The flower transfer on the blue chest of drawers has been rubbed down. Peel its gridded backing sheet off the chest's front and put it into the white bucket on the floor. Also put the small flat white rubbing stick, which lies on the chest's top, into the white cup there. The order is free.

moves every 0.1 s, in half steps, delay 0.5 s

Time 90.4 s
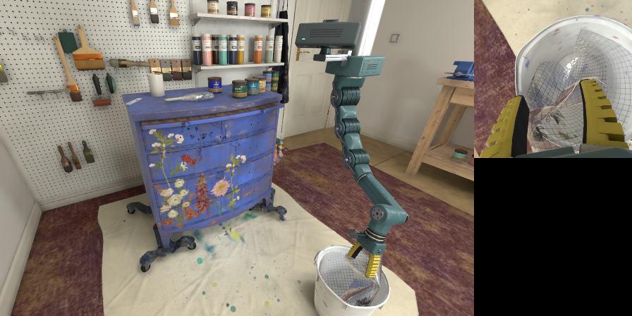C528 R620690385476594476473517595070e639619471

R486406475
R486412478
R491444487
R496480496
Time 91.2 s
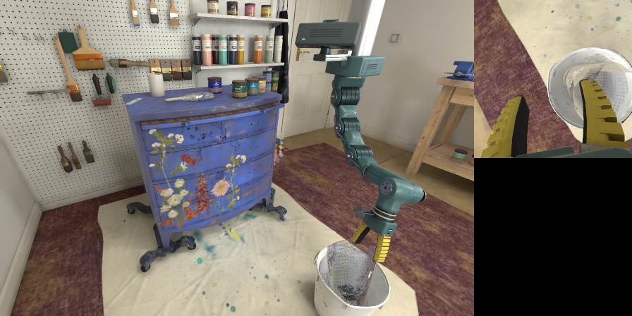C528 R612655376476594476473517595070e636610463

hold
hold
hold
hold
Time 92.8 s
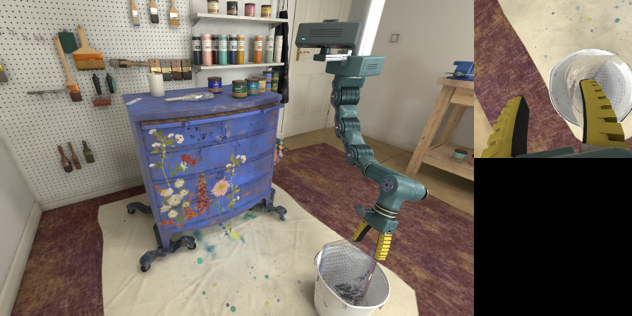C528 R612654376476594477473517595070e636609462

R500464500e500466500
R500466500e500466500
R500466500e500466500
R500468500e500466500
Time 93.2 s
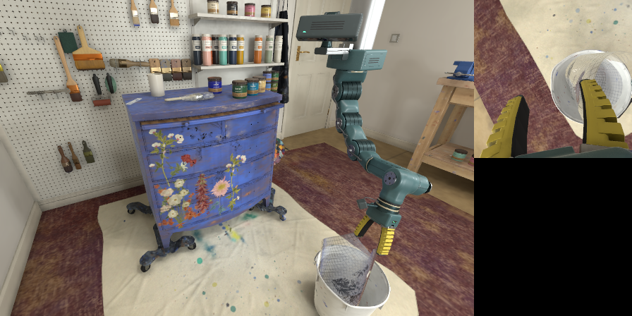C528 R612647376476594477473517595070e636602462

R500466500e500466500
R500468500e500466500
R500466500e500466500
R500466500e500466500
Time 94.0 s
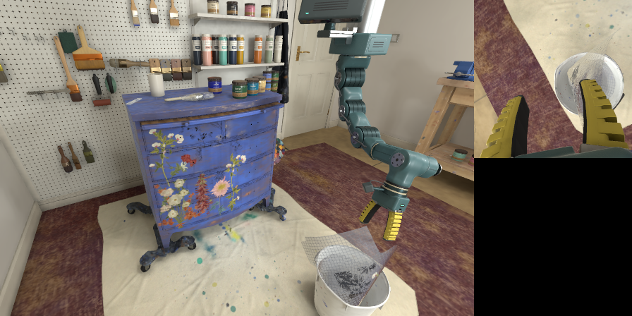C528 R612631376476594477473517595070e636587462

R500468500e500466500
R500466500e500466500
R500466500e500466500
R500468500e500466500
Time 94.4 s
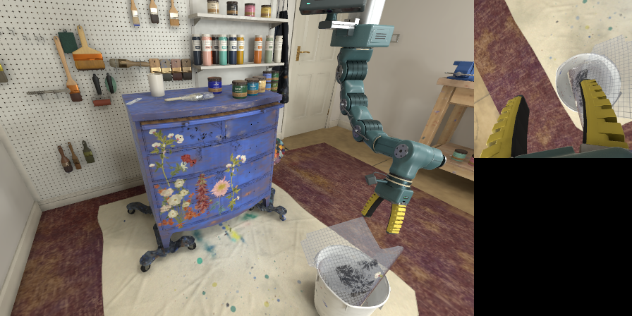C528 R612623376476594477473517595070e636579462

R500466500e500466500
R500466500e500466500
R500464500e501466498
R500466500e500466500
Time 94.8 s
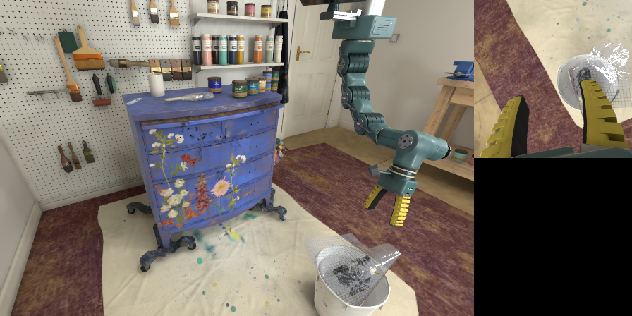C528 R612616376476594477473517595070e636572462

R500468500e500466500
R500466500e500466500
R500468500e500468500
R500468500e500468500
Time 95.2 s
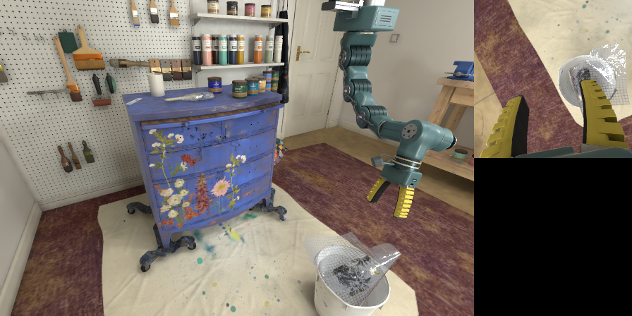C528 R612608376476594477473517595070e636565462

R500468500e500468500
R500468500e500468500
R500468500e500468500
R500466500e500468500
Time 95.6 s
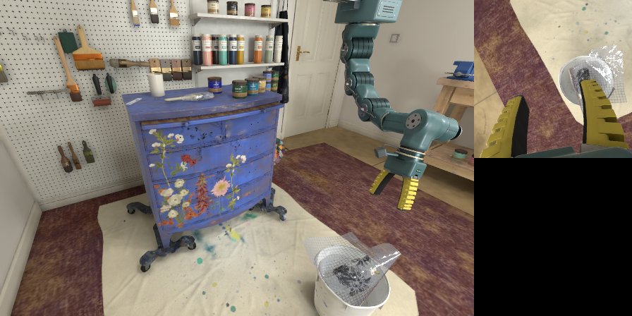C528 R612601376476594477473517595070e636557462

R500468500e500468500
R500470500e500468500
R500470500e500468500
R500470500e500468500
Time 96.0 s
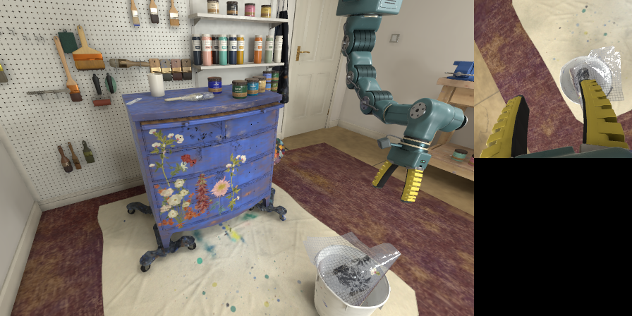C528 R612594376476594477473517595070e636550462

R500468500e500468500
R500466500e500468500
R500468500e500468500
R500468500e500468500
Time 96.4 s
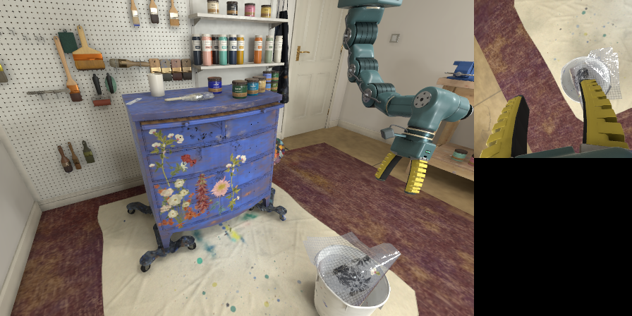C528 R612587376476594477473517595070e636543462

R500468500e500468500
R500468500e500468500
R500468500e500468500
R500472500e500470500
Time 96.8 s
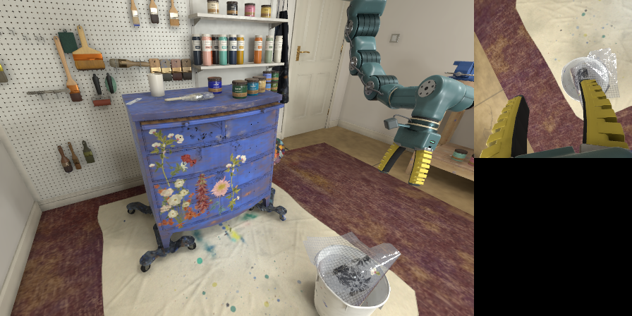C528 R612579376476594477473517595070e636534462

R500480500e500472500
R500488500e500478500
R500494500
hold
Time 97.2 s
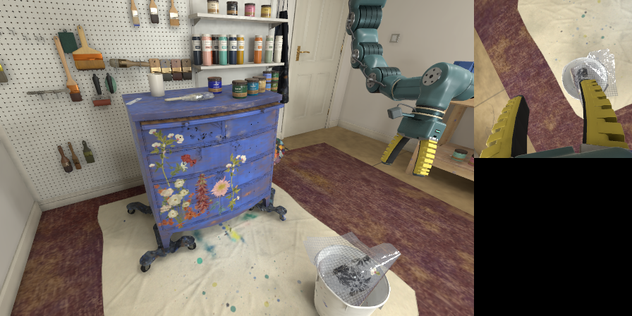C528 R612573376476594477473517595070e636529462

hold
hold
hold
hold
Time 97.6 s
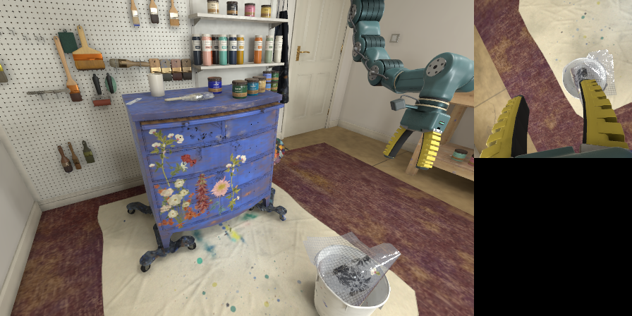C528 R612568376476594477473517595070e636523462

B508500500
B523499500
B538499500
B549500500
B552500500
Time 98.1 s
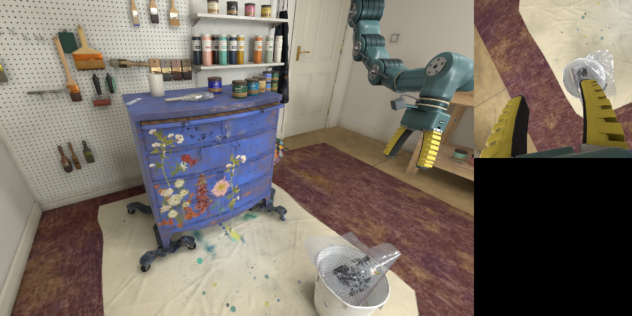C528 R612568376476594477473517595070e636523462

B547499500
B536499500
B520500500
hold
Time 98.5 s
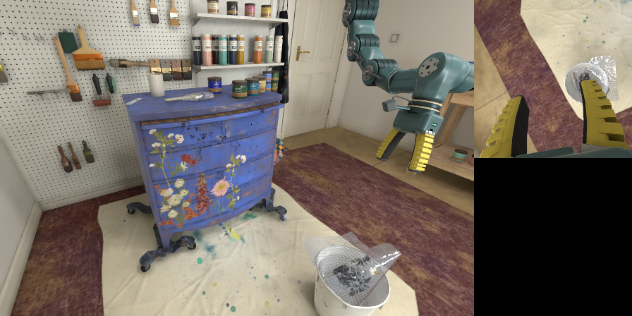C528 R602568370476594477473517595070e628523458

hold
hold
hold
hold
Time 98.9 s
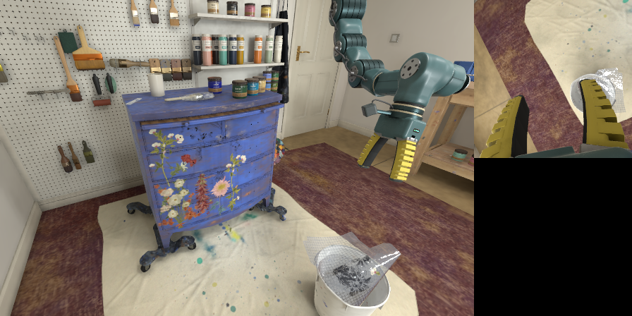C528 R585568361476594477473517595070e611523448

hold
R520508523505488507470
R540518545513476513500
R550524556517472515500
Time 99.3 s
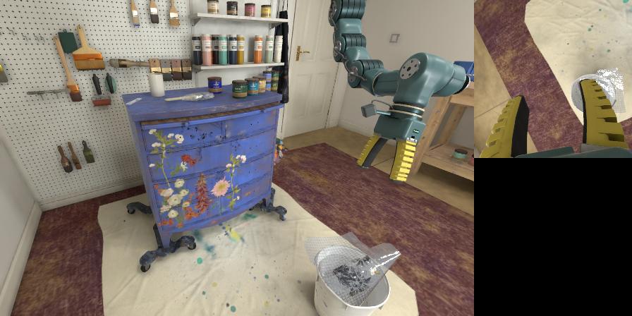C528 R586568361476594477473517595070e610523447

R548520553516472517500
R548522553516472517500
R549524555517472515500
R548520553515472514500
R546520552515472514500
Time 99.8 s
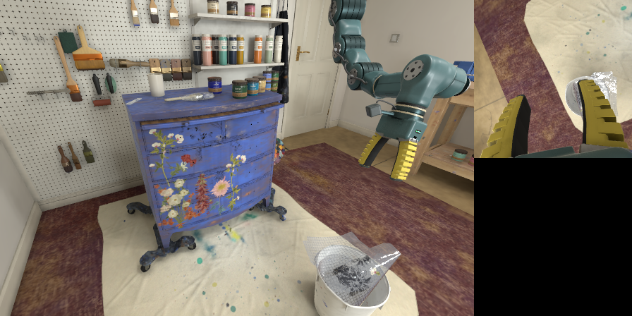C528 R591571367473594480462509592056e613528453

R548522553516472517500
R548520551516472517500
R548520551517472515500
R546520552517472515500
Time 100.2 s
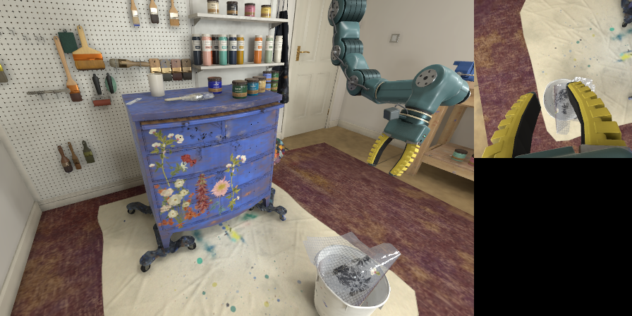C528 R601575377466593483445495583041e617532460

R546522552515472514500
R548522553515472514500
R548520553517472515500
R548520553516472517500
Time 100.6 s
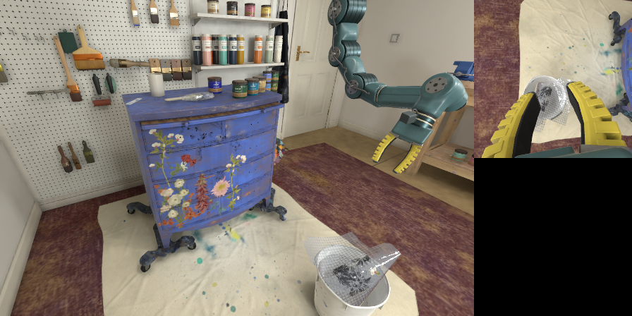C528 R612580390457589486429476566041e621538471

R548522553516472517500
R546522552515472514500
R547520550515472514500
R546522552517472515500
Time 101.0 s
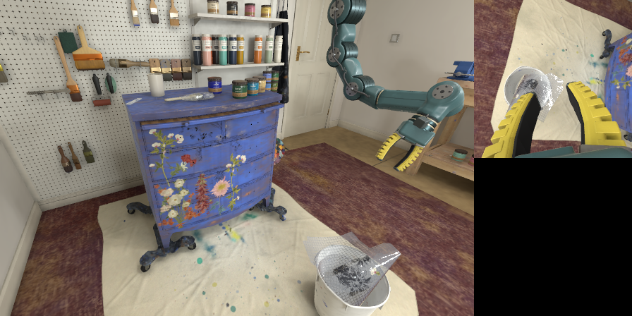C528 R621584400451586486421463548041e623540477

R548520551517472515500
R548520551517472515500
R548520551515472514500
R548520553515472514500
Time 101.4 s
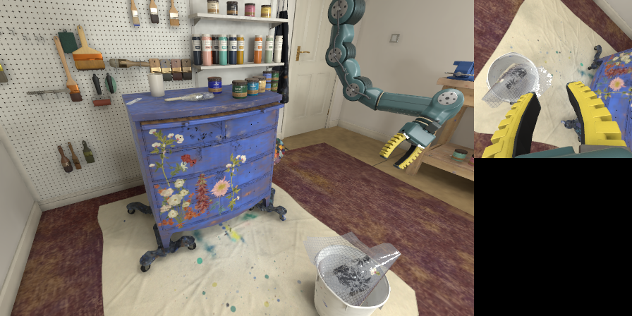C528 R633589413443581484418447523041e626542484

R548520553517472515500
R544520546515474514500
R528512529509486509500
R508504511504496502500
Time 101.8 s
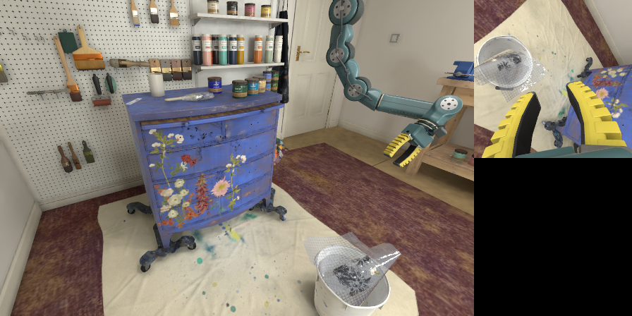C528 R642593423438576481422437501041e628543487

hold
hold
hold
R500504500
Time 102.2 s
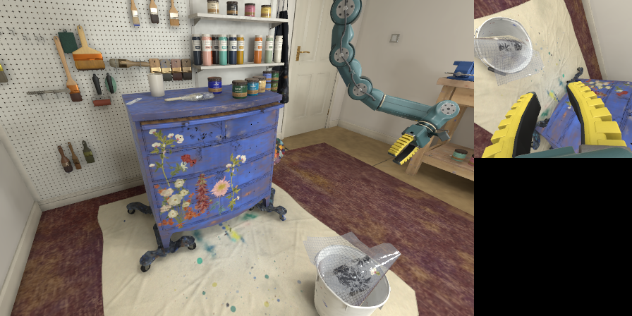C528 R654598435433570475434429476041e634542491

R500510500e500512500
R500518500e500522500
R500524500e500528500
R500530500e500532500
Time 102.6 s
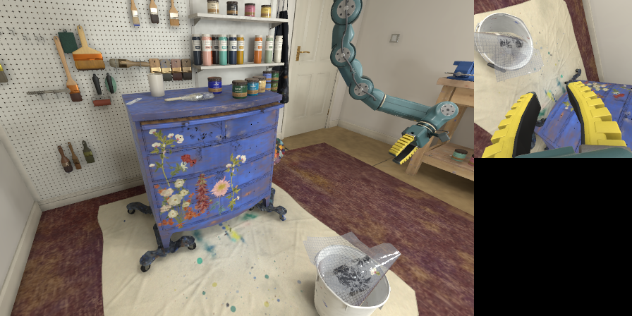C528 R654598435434571475434429476041e633542491

R500538500e500540500
R500546500e500544500
R500552500e503544499
R500554500e503544499
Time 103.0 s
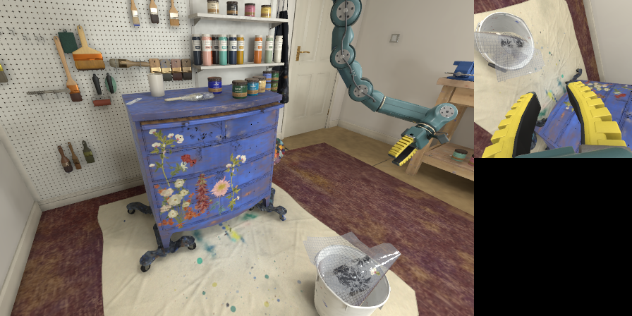C528 R654600435434571476433429476041e633544491

R500550500e500544500
R500546500e500544500
R500542500e500544500
R500542500e500544500
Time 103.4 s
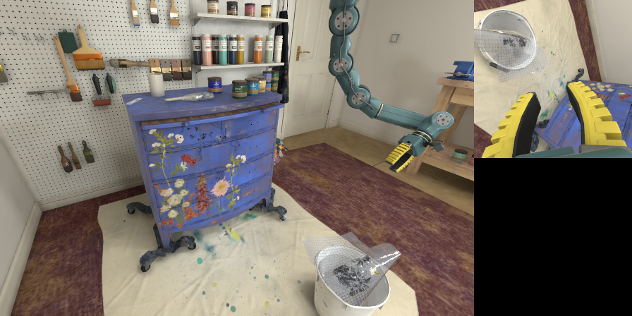C528 R654610435434571476433429476041e634555491

R500542500e500544500
R500544500e500544500
R500544500e500544500
R500542500e500544500
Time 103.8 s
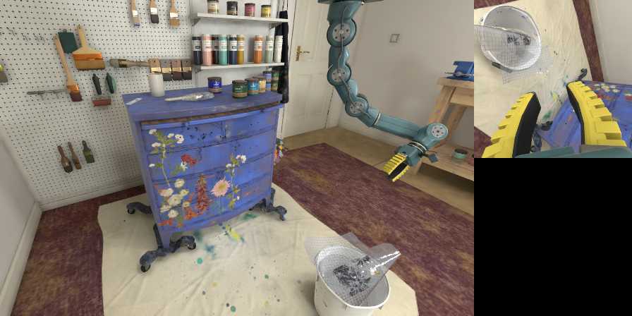C528 R654621435434571476434429476041e634565491

R500542500e500544500
R500544500e500544500
R500544500e500544500
R500544500e500544500
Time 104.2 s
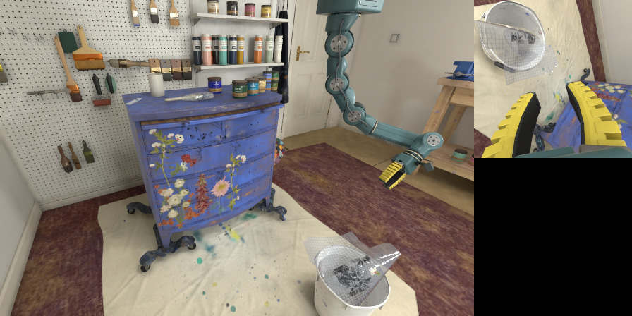C528 R654629435434571476433429476041e634572491

R500544500e500544500
R500542500e500544500
R500542500e500544500
R500544500e500544500
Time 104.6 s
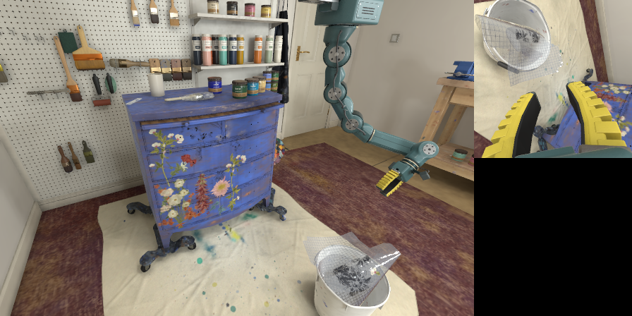C528 R654638435434571476433429476041e634581491

R500544500e500544500
R500544500e500544500
R500542500e500544500
R500544500e500544500
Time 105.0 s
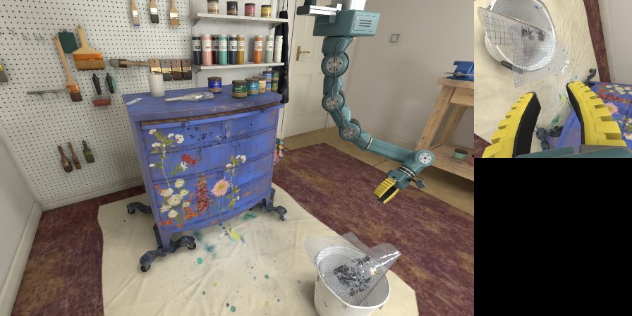C528 R654648435434571476433429476041e634591491

R500542500e500544500
R500542500e500544500
R500544500e500544500
R498546499e500544500
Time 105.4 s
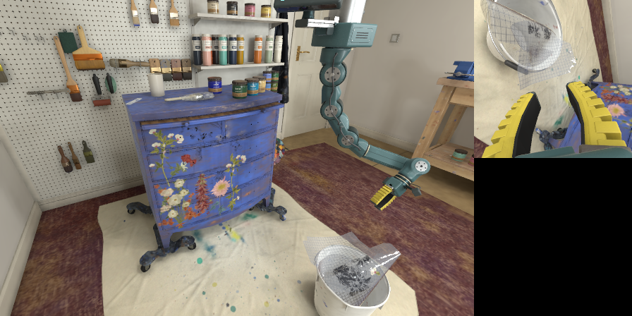C528 R654659435434571476433429476041e634603491

R500544500e500544500
R500542500e500544500
R500540500e500544500
R500534500e497544501
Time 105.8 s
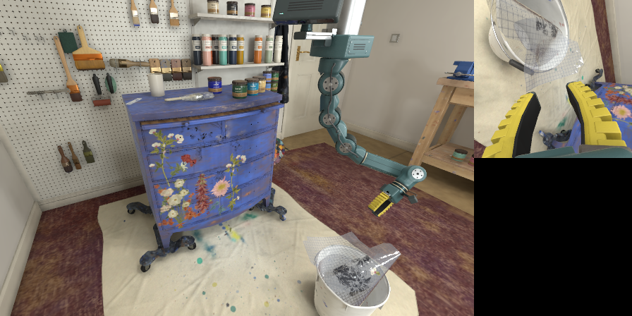C528 R654667435434571476433429476041e634610491

R500526500e497538501
R500520500e500526500
R500512500e500512500
hold
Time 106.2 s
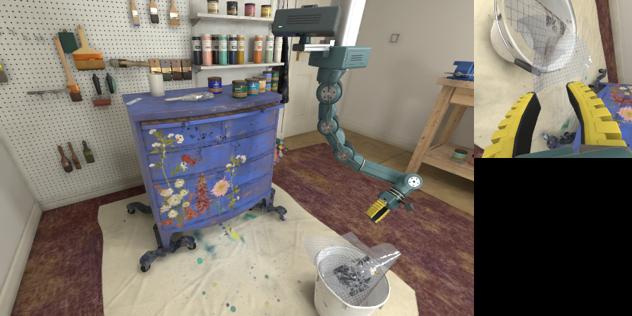C528 R654678435434571476433429476041e634622491

hold
R491524500
R483546498
R477554497
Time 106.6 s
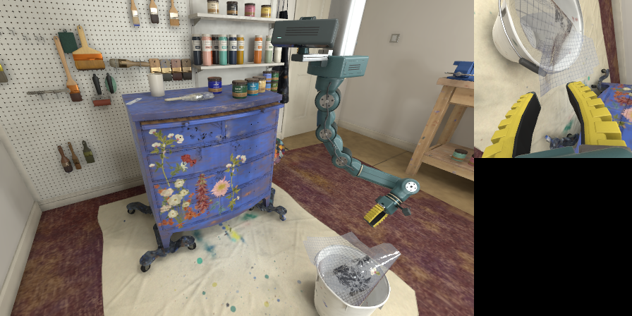C528 R654683435434571476433429476041e633628491

R479554497500500500500
R479554497
R479552497
R475544497
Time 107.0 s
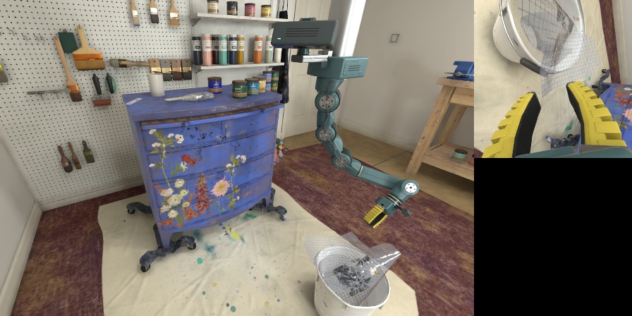C528 R653685435434571476433429476041e633628491

R473532496
R470520494
R468510493
R469504491
